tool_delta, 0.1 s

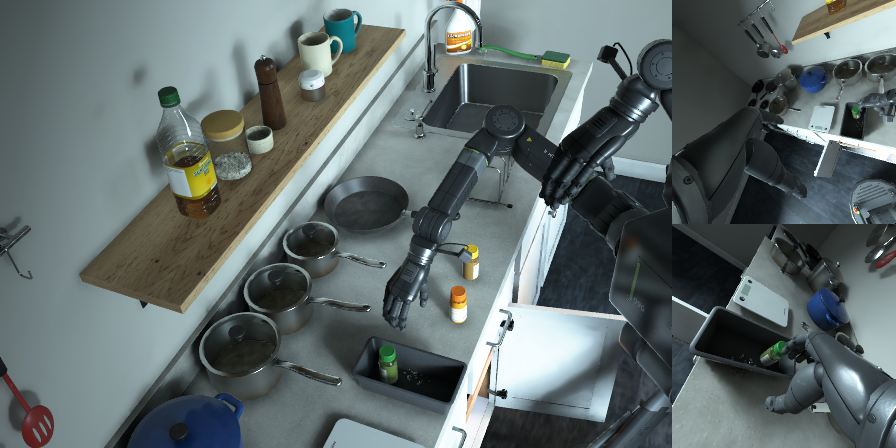R 50 1278 1133, -1 100 0, -65 -1 -76, 72, tips 15 3 124, 21 91 125, 4 90 125, -12 91 122, -28 92 108. L 318 753 922, 0 100 0, 94 0 33, 96, tips 15 12 123, 21 -106 124, 4 -106 125, -13 -107 122, -28 -104 102. Camera 1439, -7 65 75, 99 10 0

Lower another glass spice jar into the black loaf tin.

R506439505501500478499t500500500i500500500m500500500r500500500l500500500 L500500500500500500500
